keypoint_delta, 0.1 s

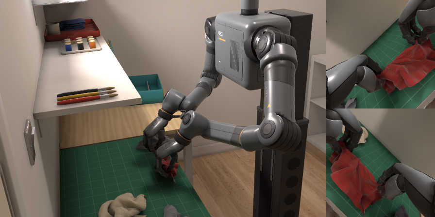R -70 731 1345, 3 100 2, -91 3 -42, 0, tips 17 46 121, 25 60 124, 6 58 123, -13 56 121. L -27 734 1184, 0 100 1, 100 -1 9, 0, tips 17 -41 122, 24 -58 124, 6 -58 124, -13 -54 121. Base. Camera 1581, -2 38 93, 100 6 0

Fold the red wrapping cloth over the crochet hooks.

Rt502513495i499488496m500497499r500500500 L500500500496500500505500500t501495499i500506498m500501499r500500500 B500500500
